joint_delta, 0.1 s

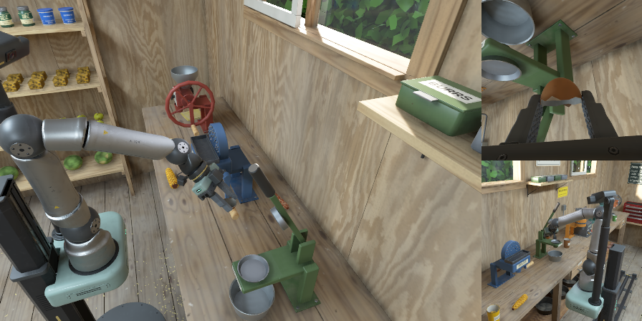R joints -60 -13 -63 124 -63 37 74, 499 -154 1149, 57 -42 -71, 59 81 0, 43. Torso joints 512. Camera 296 -800 1797, 28 76 -59, 94 -34 0

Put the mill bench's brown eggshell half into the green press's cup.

R452470461505455516524497
